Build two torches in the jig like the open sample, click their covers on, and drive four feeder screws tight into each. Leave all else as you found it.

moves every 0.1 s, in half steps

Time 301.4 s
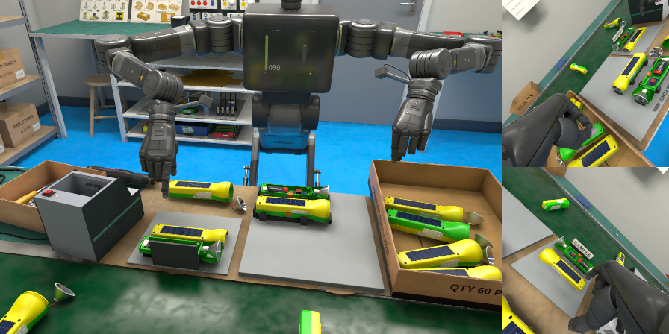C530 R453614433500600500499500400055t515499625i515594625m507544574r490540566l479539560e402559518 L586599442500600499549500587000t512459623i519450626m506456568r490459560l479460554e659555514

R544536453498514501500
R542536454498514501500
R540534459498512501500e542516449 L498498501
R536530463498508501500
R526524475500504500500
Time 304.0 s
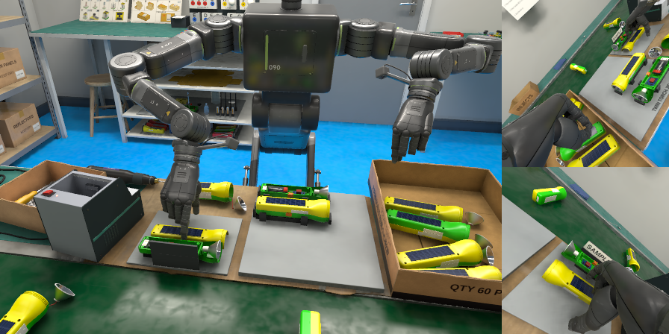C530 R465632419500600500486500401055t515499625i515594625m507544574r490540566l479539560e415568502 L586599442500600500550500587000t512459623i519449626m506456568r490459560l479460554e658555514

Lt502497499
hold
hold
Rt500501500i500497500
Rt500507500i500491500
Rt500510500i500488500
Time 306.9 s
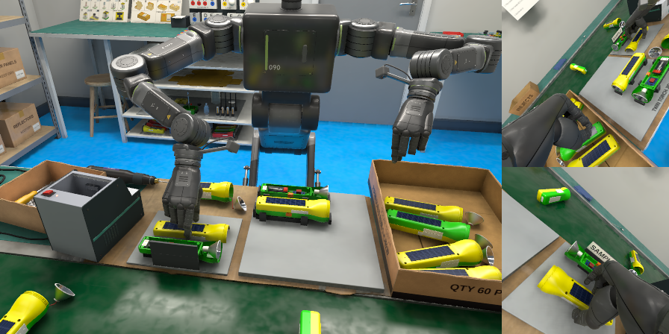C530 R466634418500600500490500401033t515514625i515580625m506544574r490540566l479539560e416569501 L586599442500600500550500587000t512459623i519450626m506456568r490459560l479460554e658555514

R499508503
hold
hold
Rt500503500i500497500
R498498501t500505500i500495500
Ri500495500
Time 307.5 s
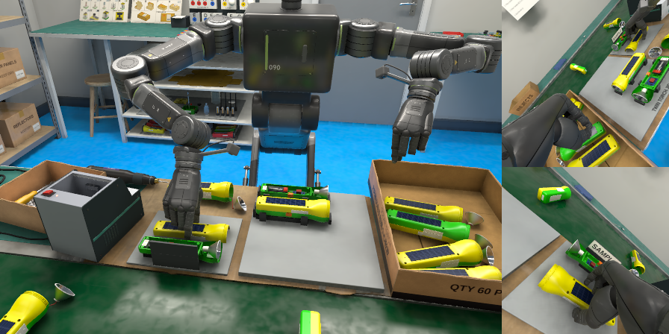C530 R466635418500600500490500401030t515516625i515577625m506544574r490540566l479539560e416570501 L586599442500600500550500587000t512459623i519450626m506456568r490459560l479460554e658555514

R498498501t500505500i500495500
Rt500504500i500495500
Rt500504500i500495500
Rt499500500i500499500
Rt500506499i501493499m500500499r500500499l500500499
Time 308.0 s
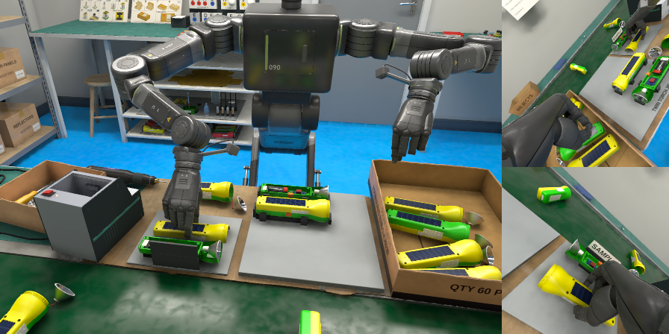C530 R466635418500600500489500401024t515520625i515573626m506544574r490540566l479539560e416570501 L586599442500600500550500587000t512459623i519450626m506456568r490459560l479460554e658555514

Rt501513497i502487497m500500497r500500497l500500497
Rt501518496i502483496l501500497
Rm500500497r500500497
Rt501518496i501482496m500500497r500500497l501501497
Rm500500497r500500497
Rm500500497r500500497l500500498
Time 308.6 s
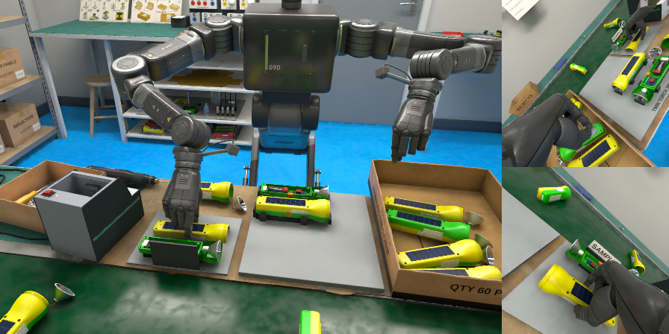C530 R466635418500600500490500401021t515521624i514571625m506544569r490540561l479540555e416570501 L586599442500600500550500587000t512459623i519450626m506456568r490459560l479460554e658555514

Rm500500497r500500497l500500498
hold
R498486501i503483495m500500497r500501497l500501498
R498466501
R506434504e492466497
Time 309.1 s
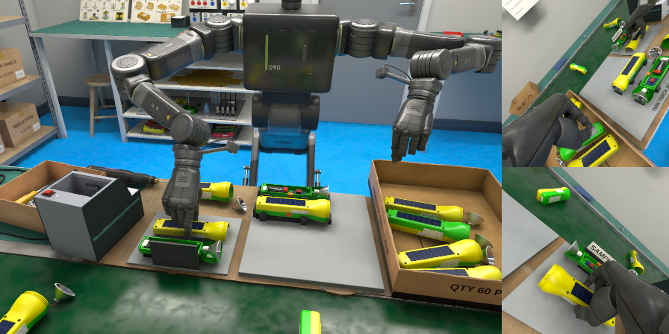C530 R466632418500600500490500401021t515521624i515571625m506544565r490541557l479541552e416569501 L586599442500600500550500587000t512459623i519450626m506456568r490459560l479460554e658555514

R517406512m500501498r499501499l500501499e493454494
R540402523e500458491
R567422539e512472483
R590452551502502499500r500502499e527486472 Lt501498499
R601478556e538496464
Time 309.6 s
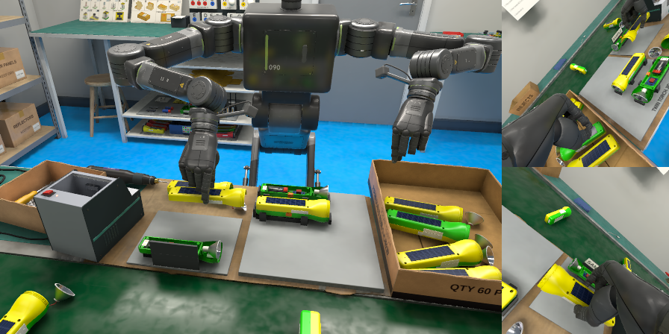C530 R479613425500600500489500401022t515521624i515571625m506545563r490542556l478542551e417561498 L586599442500600500550500587000t512460623i519450626m506456568r490459560l479460554e658555514

R605494559500502500500e549504459
R605498559e557508458
R606498561501502502500e565506454 Lt502497499
R606498561
R606500561 L499498503
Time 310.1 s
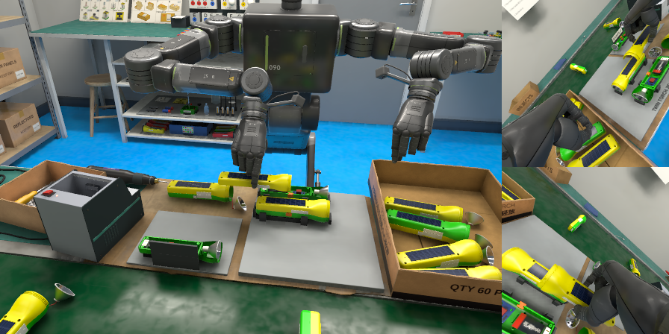C530 R506613440499600500487500401022t515521624i515571625m506545563r490543556l478542551e432562487 L586599442500600500550500587000t512460623i519450625m506456568r490459560l479460554e658555514

R604500557500502500500
R597510556
R582526548e579520476
R556540535502500499500
R526544517
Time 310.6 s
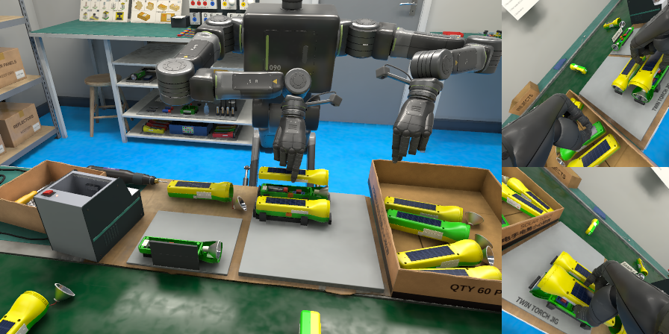C530 R529617452499600500486500401022t515521624i515571625m506545563r490543556l478542551e452567480 L586599442500600500550500587000t513460623i519450625m506456568r490459560l479460554e658555514

R503536505
R496518502
hold
hold
hold
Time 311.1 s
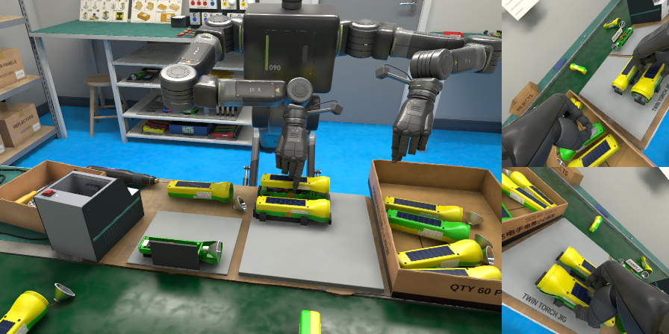C530 R529622453500600500486500401022t515521624i515571625m506545563r490543556l478542551e453570480 L586599442500600500550500587000t513460623i519450625m506456568r490459560l479460554e658555514

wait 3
R498498501
R500502500499500498500
R500504500
R498506501499500498500
R496506502
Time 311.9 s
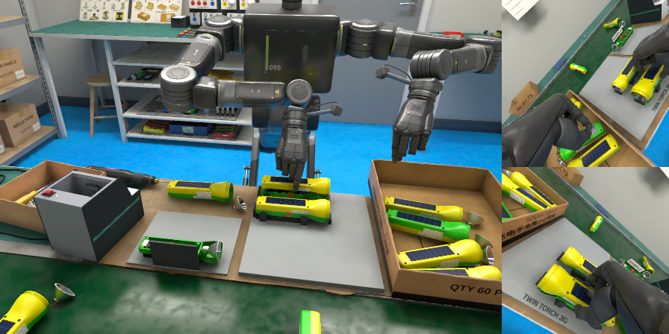C530 R529624452501600500486500401022t515521624i515571625m506545563r490543556l478542551e453571480 L586599442500600500550500587000t513460623i519450625m506456568r490459560l479460554e658555514

R496508502
R498506501
R498506501
R499504503
R499502503
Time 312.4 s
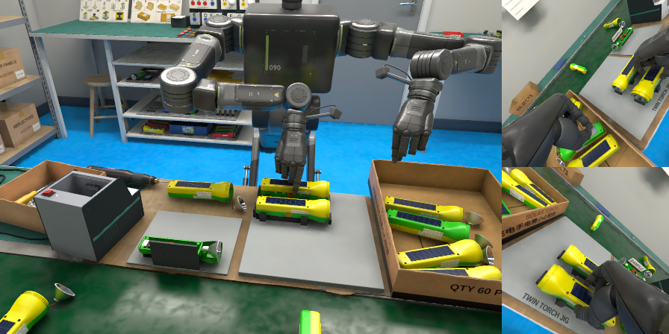C530 R529626452501600500486500401022t515521624i515571625m506545563r490543556l478542551e453572481 L586599442500600500550500587000t513460623i519450625m506456568r490459560l479460554e658555514

hold
hold
Rt502514497i502487497
Rt501505499i501496499
Rt500499500i500501500
Rt500499500i500501500
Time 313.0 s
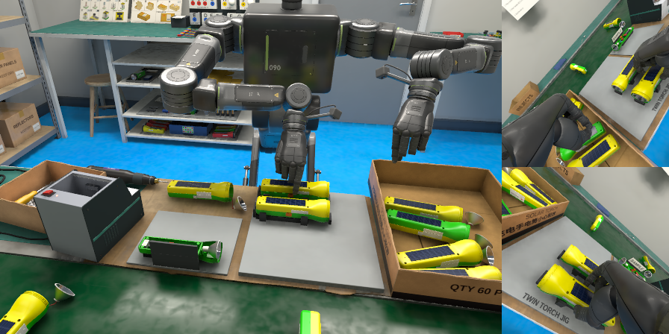C530 R529626452501600500486500401024t515520624i515572625m506545563r490543556l478542551e453572481 L586599442500600500550500587000t513460623i519450625m506456568r490459560l479460554e658555514

Rt500498500i500501500
Rt500498500i500502500
Rt500495500i500505500m500500502r500499501l500499501
Rt500497500m500499506r500500503l500500503
Rm500498507r500499504l501498505
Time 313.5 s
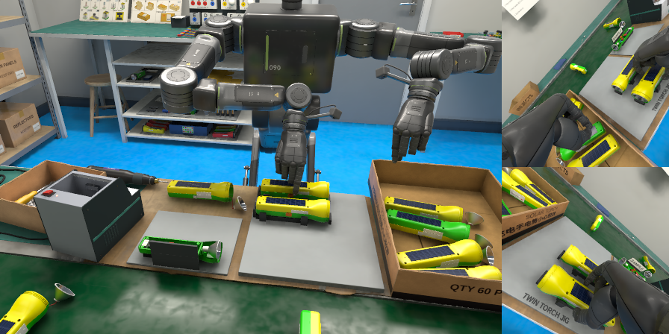C530 R529626452501600500486500401030t515516624i515577625m506544567r490543558l478541553e453572481 L586599442500600500550500587000t513460623i519450625m506456568r490459560l479460554e658555514

Rm500499507r500497505l500499503
Rm500500505r500498506l501498504
R499492503m500501504
R499484503l501499503 Li500502499
R498472501m500500501r500500502
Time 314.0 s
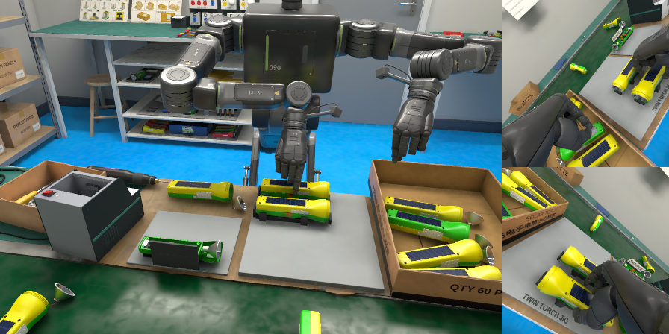C530 R529624452501600500486500401030t515515624i515578625m506544574r490541565l479539559e453572481 L586599442500600500550500587000t513460623i519450625m506456568r490459560l479460554e658555514

R498470501l500500501e500480496
R498478501 Lt502497499
R499490503
hold
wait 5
R496496502t500505500i500495500
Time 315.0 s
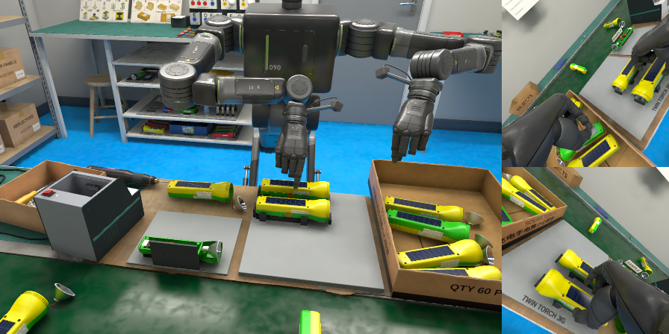C530 R529621452501600500486500401030t515516624i515578625m506544574r490540566l479539559e453569480 L586599442500600500550500587000t513460623i519450625m506456568r490459560l479460554e658555514

R496494502
R495494503t500505500i500495500
R493494503t500504500i500495500
R490496502t500504500
R490496502t500504500i500495500
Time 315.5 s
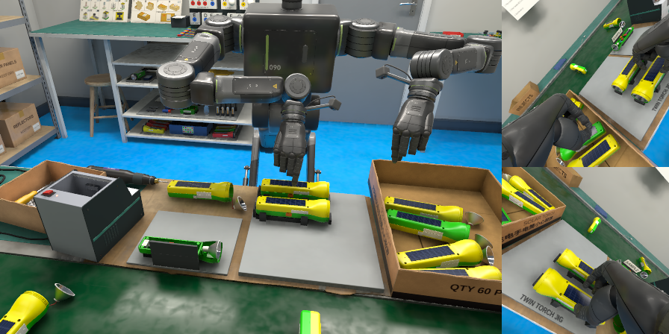C530 R528620453501600500486500401019t515523624i515570625m506543574r490540566l479539559e452569480 L586599442500600500550500587000t513460623i519450625m506456568r490459560l479460554e658555514

R490498502t500504500i500495500
R490498502t500504500i500495500
R490498502t500505500i500495500
R491498504t499505500i500495500
R491498504501500502500t499505500i500495500
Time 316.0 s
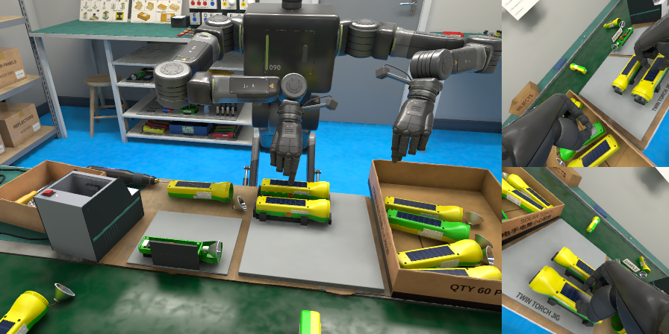C530 R526620453501600500486500401008t515530625i515562625m506543574r490540566l479539559e449569481 L586599442500600500550500587000t513460623i519450625m506456568r490459560l479460554e658555514

R490498502t500505500i501495500 Lt501497499
R490498502t500505500i500495500
R492498502t500505500i500495500
R493498503t500505500i501495500
Rt500505500i501494500
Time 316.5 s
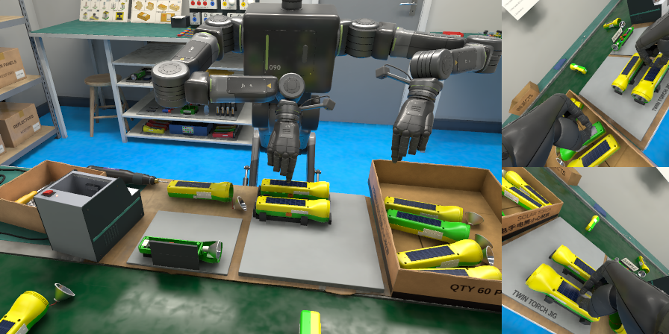C530 R524620453500600500486500401000t515537625i516555626m506543574r490540566l479539559e448569481 L586599442500600500550500587000t512459623i519450625m506456568r490459560l479460554e658555514

R497502504t500505500i501495500
R498504501t500505500
R498504501t501507497i501492497
Rt502517493i503482493m500500497r500500497l500501498
Rt501509496i502490496l501501497
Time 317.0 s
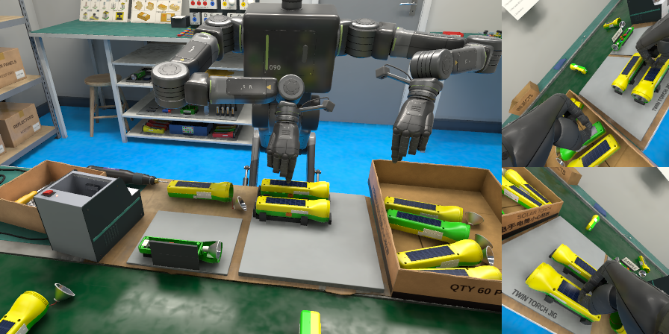C530 R524621453500600500486500401000t515541624i517551625m506544572r490540564l478539558e448569481 L586599442500600500550500587000t512459623i519450625m506456568r490459560l479460554e658555514

Rt501504499i501495499m500500497r500500497
Rt500503500i500499500m500500497r500500497l501500498
R499500503t500504499i500501500m500500498r500501499l500500499
R499506503t500504499i500501500m500500501r500500501l500500501
R499510503m500500503r500500502
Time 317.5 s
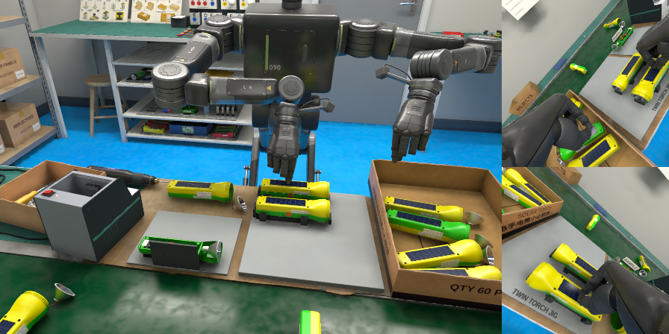C530 R524622453500600500486500401000t514539625i517550625m506543570r490541562l479540557e448569482 L586599442500600500550500587000t512459623i519450625m506456568r490459560l479460554e658555514

R498512501t500503499i500501500m500500503r500500502l500500502
R496514502m500500502r500500502l500500502
R496518502t501505499i500499500m500500502
R496520502t502509497i501495498m500500501
Rt502518493i502485493m500500498r500500498l500500498
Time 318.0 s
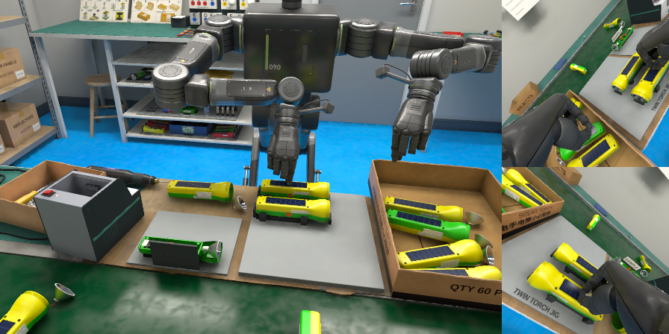C530 R524622454500600500487500401000t514540624i518551625m506543573r490540565l479540559e448570482 L586599442500600500550500587000t512459623i519450625m506456568r490459560l479460554e658555514

Rt505530486i506473485m500500497r500500497
Rm500500497l501500497
Ri501476487m500500497r500500497l501501498
R496500497500500500500i504476487m500500497r500500497l501501498 Li500502499
R493496499i505476487m500500497l500500498
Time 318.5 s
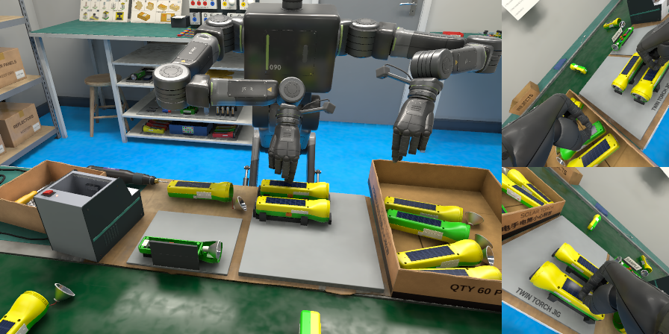C530 R525623454501600501487501401000t508549621i519541622m506544568r490540560l479540555e448571482 L586599442500600500550500587000t512459623i519450625m506456568r490459560l479460554e658555514

R490492498498500501500t509526488m500500497r500501497l500500498
R494480501t509518492i503486492m500500497l500500498 Li500502500
R498472501i503486492m500500497r500501498l500501498
R499478503t506493504i498510504r499501499
Rt506491504i498512504m500499502r499500503l500500502
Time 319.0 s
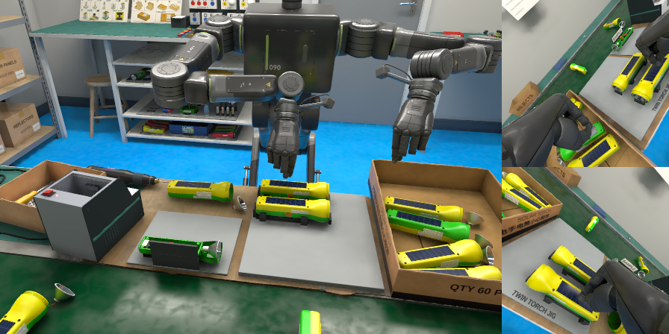C530 R524619453500600500487500401000t508550621i518541622m506545565r490542557l478541552e448569482 L586599442500600500550500587000t512459623i519449626m506456568r490459560l479460554e658555514

Ri498511504m500499505r500499505l501499505
Rt510522490i504482490m500499504l501499504
R499498503t509516493i503488494m500500497r500501498l500501498
R499492503t507506498i501497499m500500497r500500497l500500498e504516505 L499492503
R501478502498500501500t505491504i499512505m500500498r500501498l500500498e508552523 L499478503e496508502
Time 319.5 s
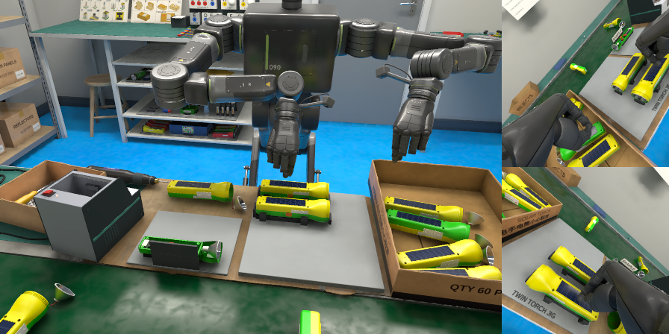C530 R524618453500600500487500401000t508551621i519540622m506544567r490541559l478541554e447570482 L586598442500600500550500587000t512459623i519449626m506456568r490459560l479460554e658555514

R499462503m500499502r500500502l501499502e516572543 L499460503e492510502
R499456503i500510503m500499504r500499504l501499503e526572556 L497456504e490506502
R497462504m500500505r500499505l500499504e534566559 L499462503e489504501
R496482502t505499501i501504501m500500502r500500502l500500502e540572556 L498480501e488518499
R497496499500500500500r500501499l500500499e535562541 Le490524498
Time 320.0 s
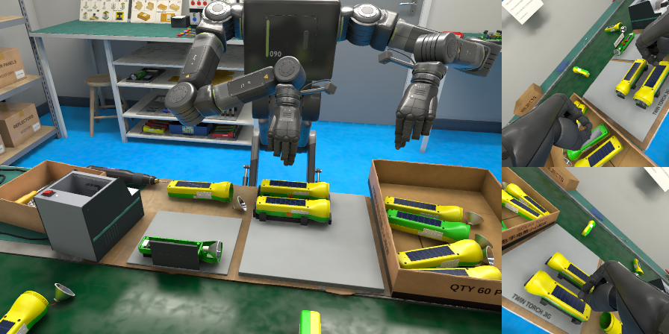C530 R524610453500600500487500401000t508548622i520544622m506544571r490541563l479539557e454587495 L586590442500600500550500587000t512459623i519449626m506456568r490459560l479460554e656557514

R498502501m500500498l500501498e520534519 L498500501
R498498501500500500500t504498501i501504502m500500498r500500498
Rm500500498
Rt503498501
Rt509489502i502505502m499497501r500497502l502498502
Rt510487502i503506501m499501506r499500506l501500505
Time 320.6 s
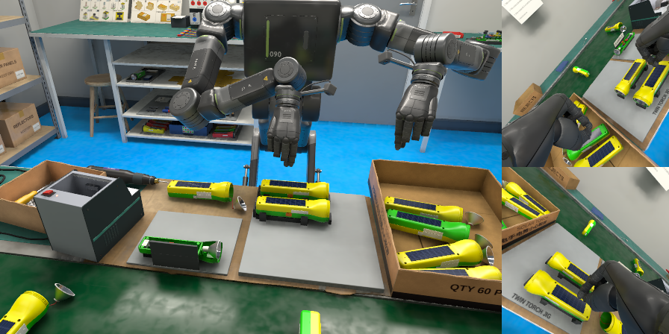C530 R524610453500600500487500401000t510548622i521544623m506543569r490540562l479540556e456592497 L586590442500600500550500587000t512459623i519449626m506456568r490459560l479460554e656559514

Rt508476505i502506501m500501506r499500506l501500505
Rt507470506i501506501m500501507r499501506l501501505
Rt508469505i501505501r500501506l501501505
Rt508470500m500499504r500501506l501501505
Rt508471496i499498498m500499504r500501505l500501505
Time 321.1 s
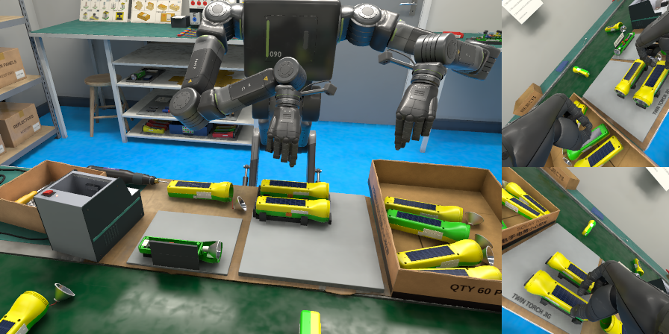C530 R524610453500600500487500401020t520511628i522548622m506543578r490541572l480540565e456592497 L586590442500600500550500587000t512459623i519449626m506456568r490459560l479460554e656559514

Rt508472494i499498498r500500504l500501505
Rt507473490i498497498m500499504r500499504l501500504
Rt506477490m500499503r500499503l501500503
Rt508484490m500499503r500499503l501499503 Li500502499
Rt507491494m500499503r500499503l501499503
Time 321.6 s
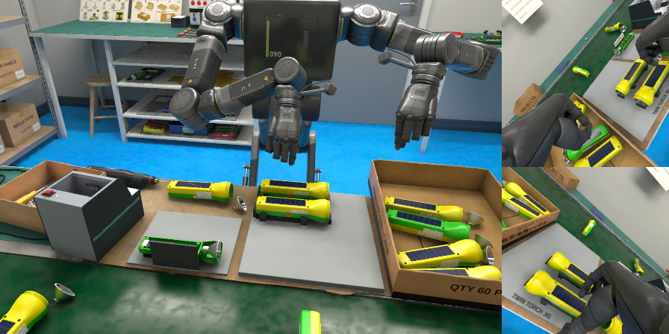C530 R524610453500600500487500401055t533474617i520545620m506542584r490540579l480540571e456592497 L586590442500600500550500587000t512459623i519450626m506456568r490459560l479460554e656559514

Rt507494495m500499503r500499503l501499503
Rt505497498m500499503r500499503l501500503
Rt508498497m500499503r500498503l501499502
Rt509498496m500500504r500499503l501500503
Rt511496494m500500504r500499503l501500503
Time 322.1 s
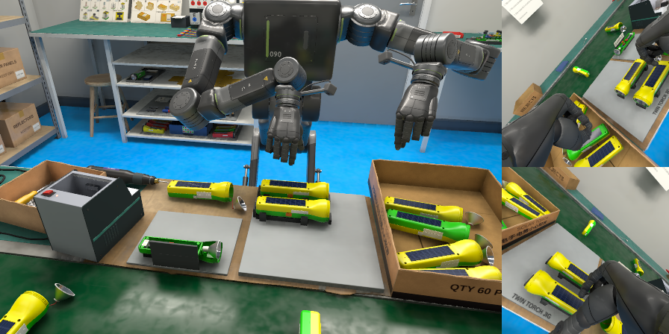C530 R524610453500600500487500401058t545470612i520545620m506540590r490538584l481539575e456592497 L586590442500600500550500587000t512459623i519449625m506456568r490459560l479460554e656559514

Rt510498495m500500504r500500504l501500503
Rt508500497m500500503l501500503
Rt509500496m500500503r500500503l501500503
Rt508501497m500500503r500500503l500501503
Rt508501497m500500503r500500503l500501503
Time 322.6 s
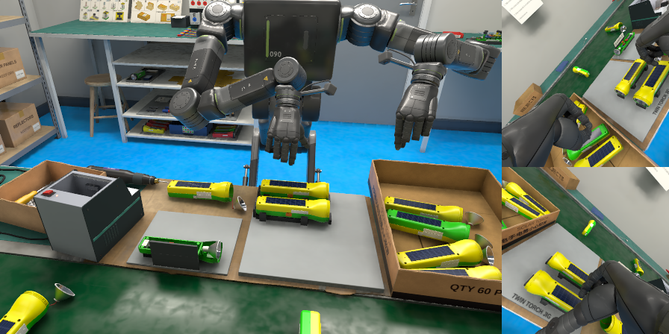C530 R524610453500600500487500401059t560469605i520545620m506540595r490538590l481539580e456592497 L586590442500600500550500587000t512459623i519449625m506456568r490459560l479460554e656559514

Rt508501496m500500503r500500503l500501503
Rt509501495m500500503r500500503l501500503
Rt509500495m500500503r500500503l501500503
Rm500500503r500500503l500500503
Rt506499495m500500503r500500503l500501503
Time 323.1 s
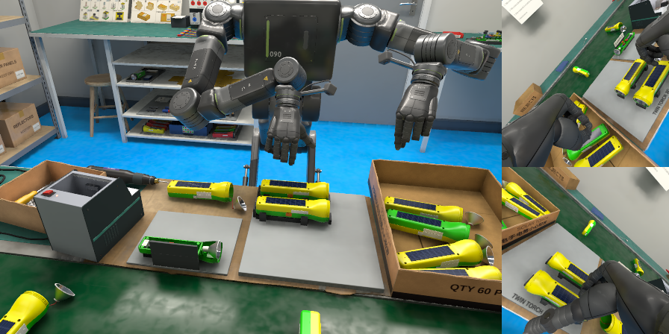C530 R524610453500600500487500401051t574476603i520545620m506540600r490539596l482539585e456592497 L586590442500600500550500587000t512459623i519449625m506456568r490459560l479460554e656559514

Rt511497489m500500504r500500504l500501504
Rt512498488m500501504r500500504 Le503490501
Rt511500489m500501504r500501504l500501504
Rt511501489m500501504r500501504l500502504 Le505478502
R504498494499498487500t510502490m499501504r500501504l500502504e486500504 L478500506501506506500t501501501i500499501r500500501l500500501
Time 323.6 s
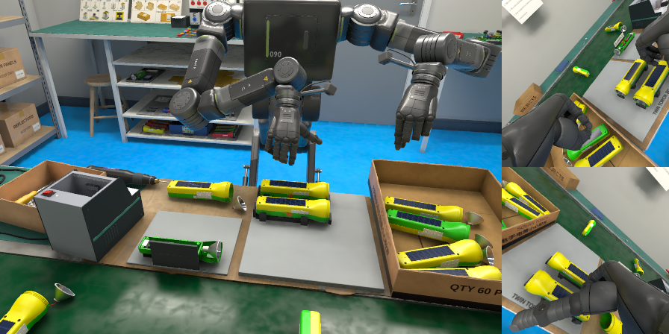C530 R524610453500600500487500401052t591476588i520545620m506541607r490540602l481540591e456592497 L586591442500600500550500587000t512459623i519449625m506456568r490459560l479460554e656557514

R514498482495490467500t509502490m499501504r500501504l500502504 L448502511499514516500t501518503i499482504m500501503r500500502l500500502
R504500463486488442500t509501486m500502504r500502504l500502504 L406508522497524530500t501537502i499462502m500501505r500501505l500500503
R478496440471490423500t509501486m500502504r499502504l500503503e423568600 L374506533494532545500t501539500i497460499m500500505l500500502
R430498431457498423500t507502489m501502504r500502504l501503503e429590646 L358498540493536556500r500501503l500500502
R377504436446510437500t505502492m500502504r500502503l502503503e425578665 L350486548490534564500t501511498
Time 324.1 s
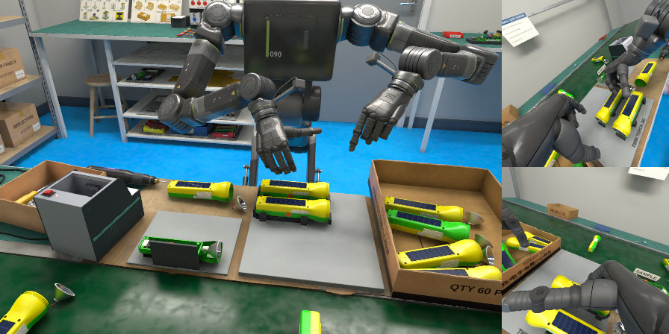C530 R523609441547587485491488401046t606483570i520545620m505544614r489543609l479542597e442603515 L561592448471596500565520574052t514499625i516407627m506456574r490460565l478460558e653562511

R344510454443522458500t506503489m500502504r500501503l502503503 L355466553490528573500r500500501
R329514474445528477500t506504489r500502503l502503503 L361448557493520585500l500501501
R329516494449528491500t506505488r500502503l501503503 L381430547496508595500i499501499e463580506
R331518511452530501500t505506488l501503503 L406416535499492602500t500499501l501501501e462576509
R341516524457528507500t505505489l501504503 L442418518506476597500e468558506
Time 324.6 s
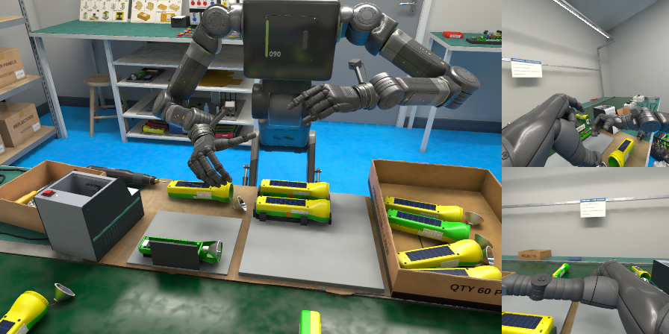C530 R482611434554559440467449420040t615490553i520545620m505546618r489546614l480547602e429611551 L527576460414551501540566564055t514502624i515406625m506456574r490460566l478461559e645580511

R357516534463526511500t503504492 L478436499514464586500e471552509
R369510537468524513500t502502493 L504456485521458574500
R366508550468526517500t502501490 L531482472530448568500
R356504561465530523500t502503492 L555510461541436565500
R352502576463530529500t502504491 L573552462554428554500
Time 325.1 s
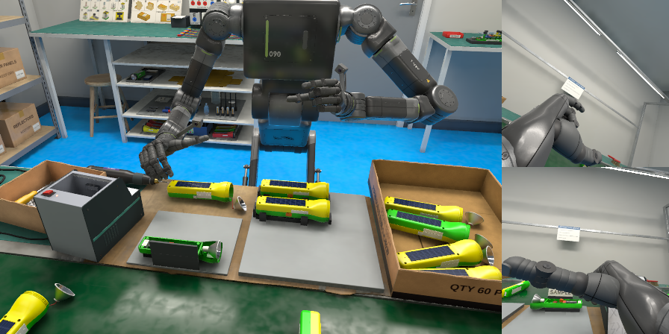C530 R446613444531543415461424448033t621498540i520545620m505546618r489546614l474551605e440616574 L529565454407492465467554577054t514501625i515406625m506456574r490460566l479461560e636596517

R354498584464530532500t501503492 L580588469564426543500
R361490594464528537500t501502494 L575612487567434530500
R368484600464528541500 L563620502565444520500
R378478608464528546500 L541610507547464511500
R387476613465526547500 L521590503524480504500
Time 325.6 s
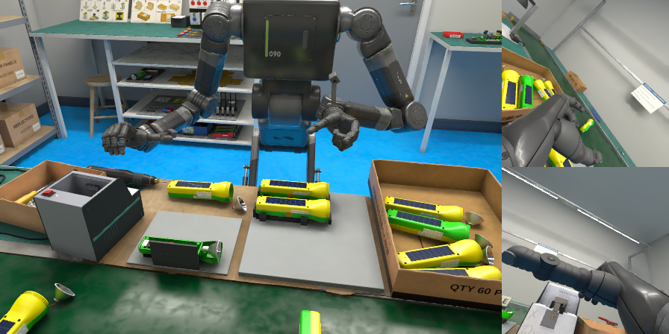C530 R410609468499518402482403483029t622501532i520545620m505546618r489546614l474551605e452618583 L547591450438503421421502562054t514501625i515406625m506456574r490460566l479461560e625611532

R415514564473520537500 L508556498
R445566497484512523500 L501524497503498501500
R473588453 L500504496
R488576450497502504500
R496544469
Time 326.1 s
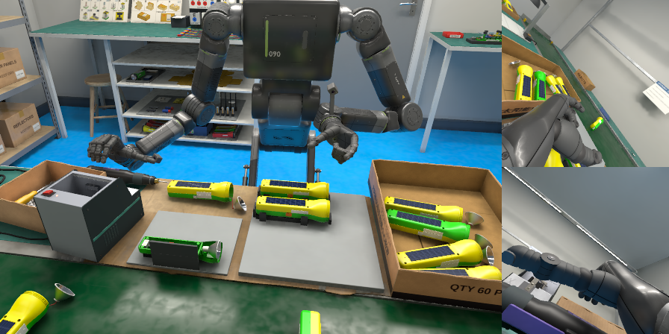C530 R397621470488503401500400497029t622501532i520545620m505546618r489546614l474551605e450620569 L548599450441505420419500559054t514501625i515406625m506456574r490460566l479461560e624612535

R500516487
R501502497502500499500
hold
hold
hold
hold
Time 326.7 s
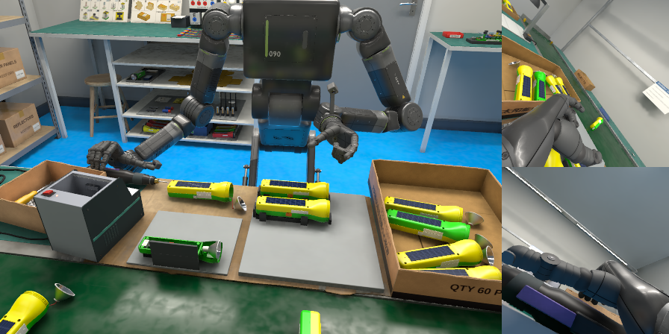C530 R396623468488503401499400497029t622501532i520545620m505546618r489546614l474551605e449620567 L548599450441505420419500559054t514501625i515406625m506456574r490460566l479461560e624612535

R503500496 L503500496
L505500496
R503500496
L501500497
hold
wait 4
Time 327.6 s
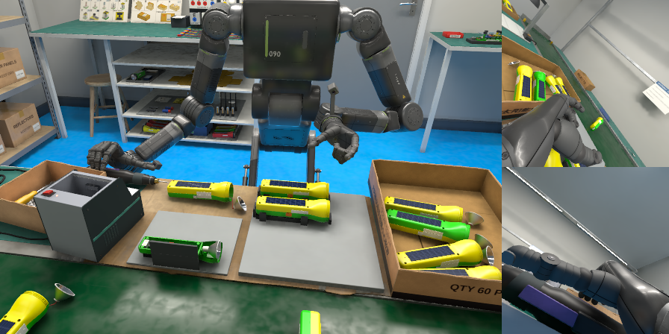C530 R397624468488503401499400497029t622501532i520545620m505546618r489546614l474551605e449620567 L548599449441505420419500559054t514501625i515406625m506456574r490460566l479461560e624612535

R501510497e504502489
R501524497
R502540499
R500546500500502500500
R499540498
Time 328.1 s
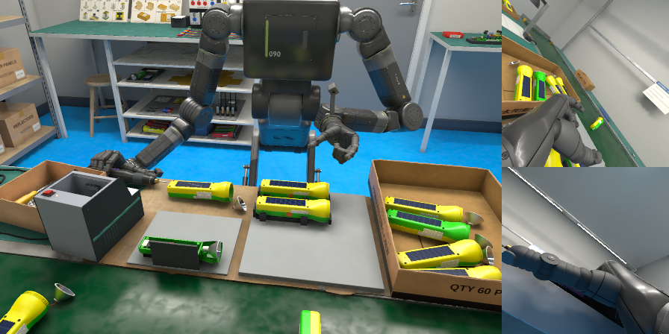C530 R397632468487503401499400498029t622501532i520545620m505546618r489546614l474551605e449620563 L548599449441505420419500559054t514501625i515406625m506456574r490460566l479461560e624612535

R501528497
R502514499l506497498
Rl507492495
Rl508487493
R503504501502500499500l508488493
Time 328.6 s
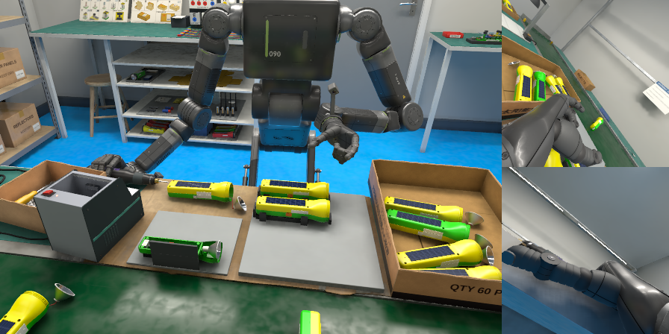C530 R397634468487502401500400498029t622501532i520545620m505546618r489546614l474552605e448620560 L548599449441505420419500559054t514501625i515406625m506456574r490460566l479461560e624612535

Rl508488493
Ri500495495m500489490r501487489l508488493
Ri500493494m500486488r501486489l508488492
Ri500493494m500487487r502487488l508488492
R502508504i500494494m500489486r503488487l508489492
